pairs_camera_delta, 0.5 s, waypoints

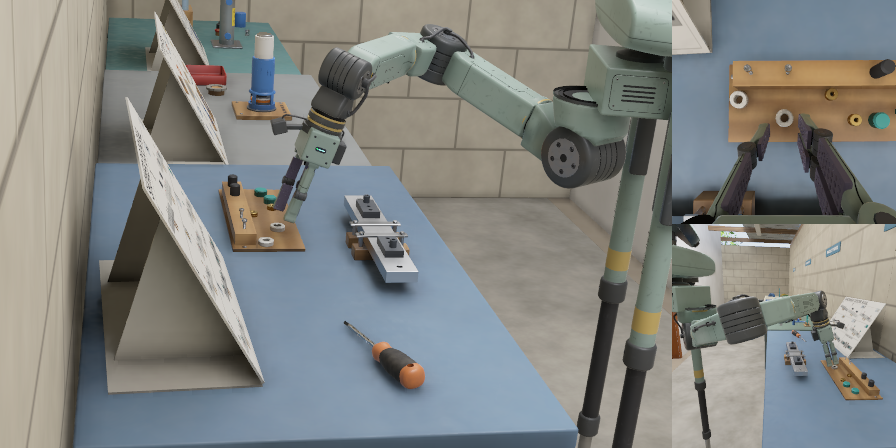R -77 -29 1891, -38 89 27, -17 -35 92, 36. Base. Camera 681, 7 -94 -35

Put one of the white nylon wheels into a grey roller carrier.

position x=-18 y=+9 z=+0 rotation rx=+2.8 ry=+5.5 rz=-15.2 | base forward=+0 left=+0 turn_left=+0.0
